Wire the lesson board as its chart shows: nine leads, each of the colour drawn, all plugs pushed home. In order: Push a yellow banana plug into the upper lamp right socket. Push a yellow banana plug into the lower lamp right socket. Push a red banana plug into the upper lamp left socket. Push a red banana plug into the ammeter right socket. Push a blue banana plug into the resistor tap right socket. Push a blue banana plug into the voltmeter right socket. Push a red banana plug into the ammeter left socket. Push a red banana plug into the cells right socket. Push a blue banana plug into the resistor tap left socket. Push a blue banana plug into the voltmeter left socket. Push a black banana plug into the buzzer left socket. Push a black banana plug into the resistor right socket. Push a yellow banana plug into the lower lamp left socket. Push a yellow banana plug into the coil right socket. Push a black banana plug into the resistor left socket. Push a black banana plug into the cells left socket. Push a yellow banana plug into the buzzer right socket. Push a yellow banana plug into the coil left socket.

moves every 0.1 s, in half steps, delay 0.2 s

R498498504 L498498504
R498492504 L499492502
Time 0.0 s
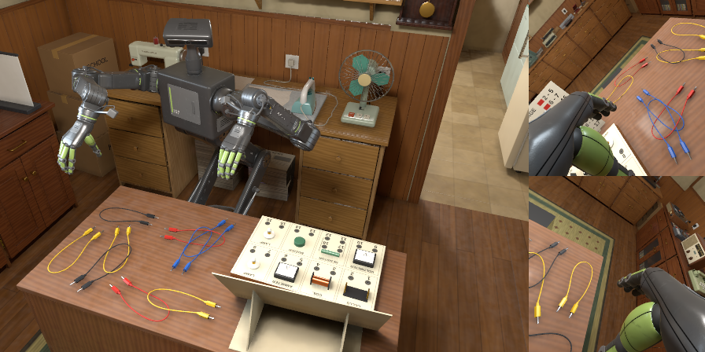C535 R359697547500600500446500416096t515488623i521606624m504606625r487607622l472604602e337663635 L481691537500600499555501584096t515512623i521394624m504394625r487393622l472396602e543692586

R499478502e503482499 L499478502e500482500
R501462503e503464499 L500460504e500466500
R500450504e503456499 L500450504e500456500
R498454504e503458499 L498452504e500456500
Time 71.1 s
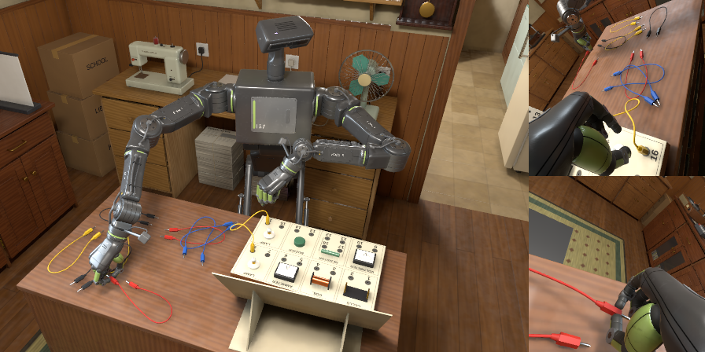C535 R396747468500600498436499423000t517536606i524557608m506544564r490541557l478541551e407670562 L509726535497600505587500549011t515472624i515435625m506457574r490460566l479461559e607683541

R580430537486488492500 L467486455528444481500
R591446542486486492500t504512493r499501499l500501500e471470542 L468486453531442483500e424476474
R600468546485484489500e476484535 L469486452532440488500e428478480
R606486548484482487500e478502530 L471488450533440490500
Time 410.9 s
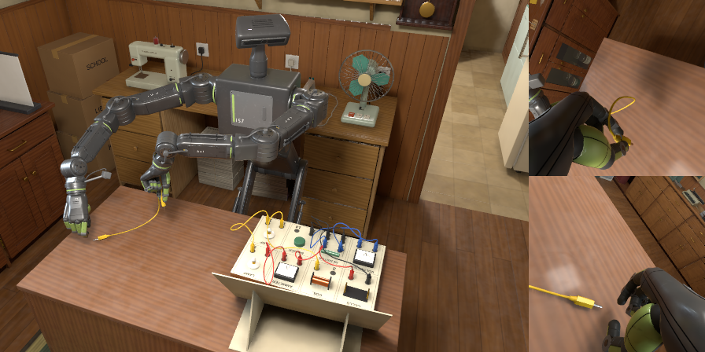C535 R358752522500600500520500402012t517528606i517567608m506544574r490540566l478539559e374683613 L422722532511596475580477445000t515463624i516442625m507456563r490458556l478459551e509672537

L503496497524450519500
L503496497517460516500
L503496499512472512500e524506489
L502496501508486506500
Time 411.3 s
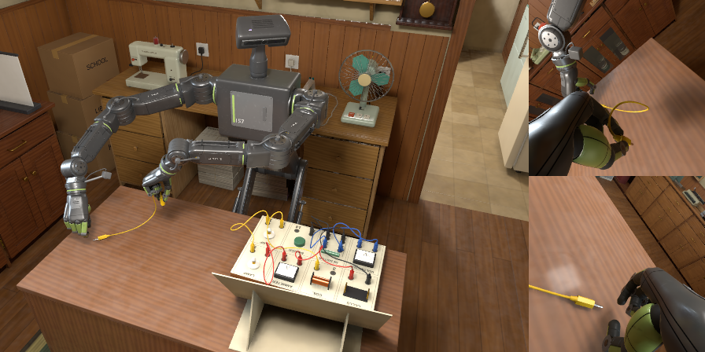C535 R358752522500600500520500402012t517528606i517567608m506544574r490540566l478539559e374683613 L422721532503600496597496476000t515463624i516442625m507456563r490458556l478459551e519676532

hold
hold
hold
hold
hold
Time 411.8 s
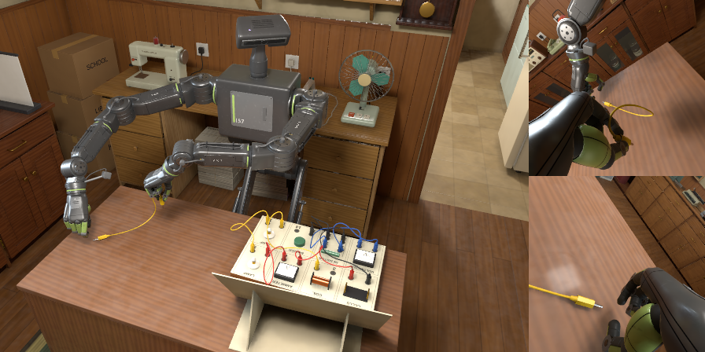C535 R358752522500600500520500402012t517528606i517567608m506544574r490540566l478539559e374683613 L422721532501600500598499482000t515463624i516442625m507456563r490458556l478459551e520676531

R504494500
hold
hold
R504496502
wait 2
R516504503500486500500
R531514503500474500500
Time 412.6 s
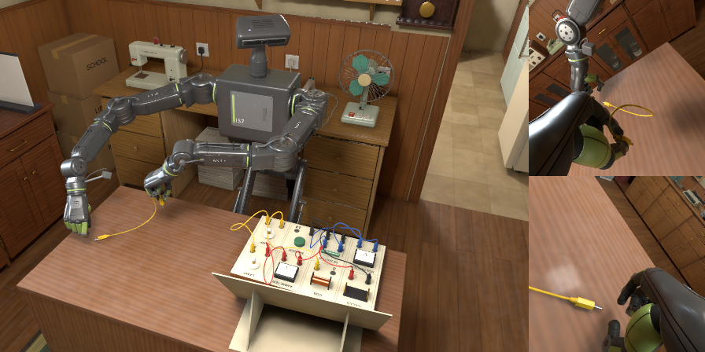C535 R358752521500600500520500402012t517528606i517567608m506544574r490540566l478539559e374682613 L422721532501600500598499482000t515463624i516442625m507456563r490458556l478459551e520676531

R539520502500466500500
R539524500500466500500
R528530501500478500500
R512530503500492500500t500505500i500495500
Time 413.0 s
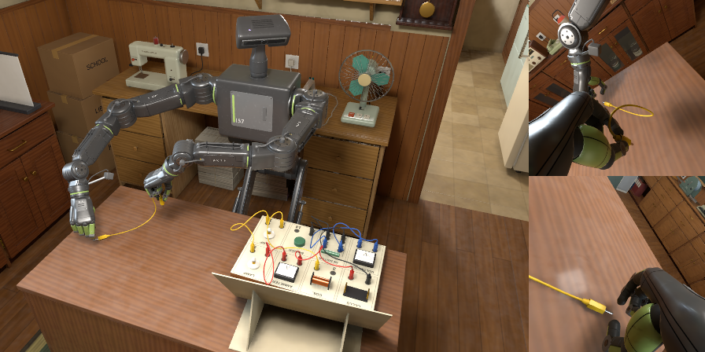C535 R364755521500600500540500408012t517528606i517567608m506544574r490540566l478539559e376687610 L422721532501600500598499482000t515463624i516442625m507456563r490458556l478459551e520676531

R504522502
R504510502i501495500
Ri501495500
Rt500501500i501495500
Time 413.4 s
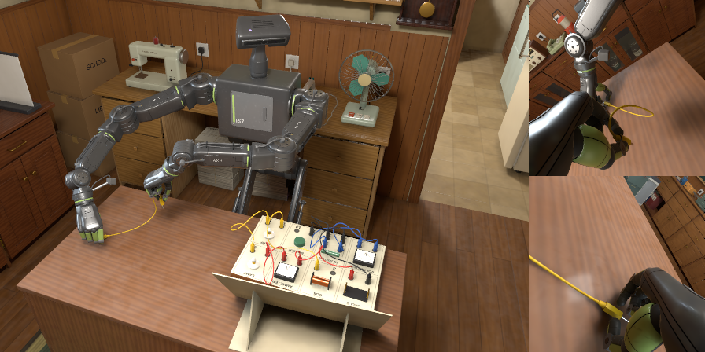C535 R366762521500600500546500411006t517532606i518563608m506544574r490540566l478539559e378690609 L422721532501600500598499482000t515463624i516442625m507456563r490458556l478459551e520676531

Rt500502500i500495500
Rt500500499i500498499
Rt501505497i501495497m500500498r500500498l501501498
Rt502510495i502491494m500500497r500500497
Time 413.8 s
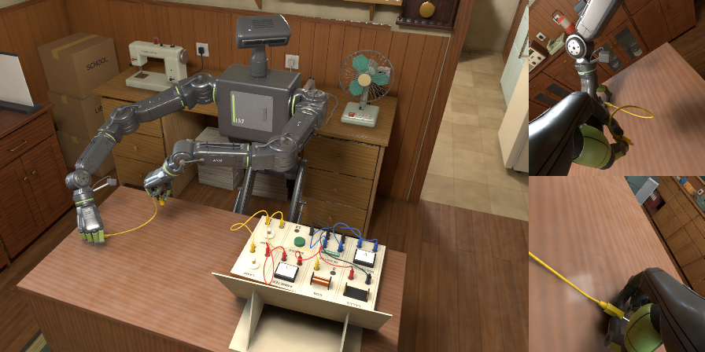C535 R367762521500600500546500411003t517533607i518558608m506544574r490540566l478539559e378690609 L422721532501600500598499482000t515463624i516442625m507456563r490458556l478459551e520676531

Rt502511495i502490494m500500497l501501497
R502492501t501512495i502489495m500500497r500500497
R502474501m500500497r500500497l500500498
R504454502m500500497r500500497l500500498
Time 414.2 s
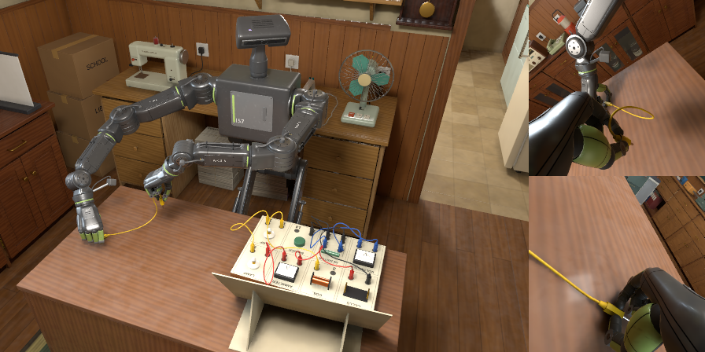C535 R366762522500600500546500411001t518534605i519557607m506544571r490540563l479540557e377690609 L422721532501600500598499482000t515463624i516442625m507456563r490458556l478459551e520676531

R504440502t502512494i501489494m500500497r500500497l500500498
R502438501
R504458502m500500497r500501497l500501498
hold
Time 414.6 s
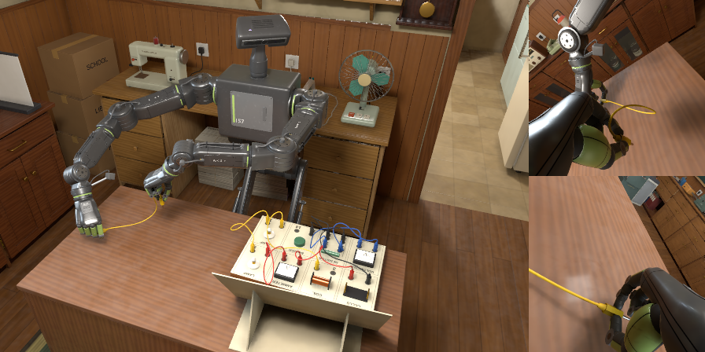C535 R366752521500600500546500411000t517535606i522556608m506544567r490540560l479540554e375685611 L422721532501600500598499482000t515463624i516442625m507456563r490458556l478459551e520676531

hold
Rm500501498r500501499l500501498
hold
hold
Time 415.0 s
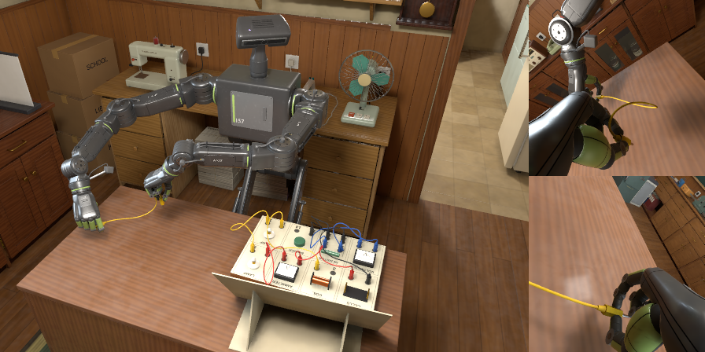C535 R367749521500600500546500411000t517535606i523556608m506544564r490541557l478541552e375684612 L422721532501600500598499482000t515463624i516442625m507456563r490458556l478459551e520676531

Rt503512493r500501499
R502496501
R504494500 L506498501
R524482500503500499500e498486495 L530498500500502500500
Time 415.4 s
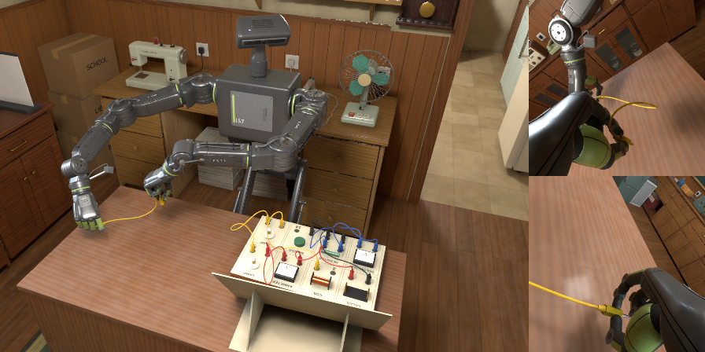C535 R367749521500600500546500411000t517535606i523556608m506545563r490542556l478542551e375684612 L422721532501600500598499482000t515463624i516442625m507456563r490458556l478459551e520676531

R547468497505502498500e496474498 L564498499500506500500
R569454493508504497500 L596498496499510502500
R585446491511504496500 L613498495502512501500
R593446492512504497500t504512494i498488493r500501500 L622498496503512499500e610508482
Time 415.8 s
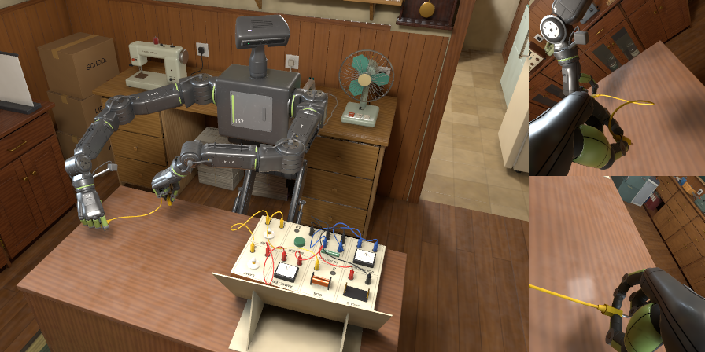C535 R375743520502600504544503410000t517535606i523556608m506545563r490542556l478542551e374679612 L434721531500600500597500478000t515463624i516442625m507456563r490458556l478459551e533677527

R596450489513504495500 L623498497501514498500e613504490
R601460489515504496500 L624496495500514500500e614504499
R604468491515506496500 L623496497503514499500e608506508
R607476490514506493500 L626496496503514499500e608504517
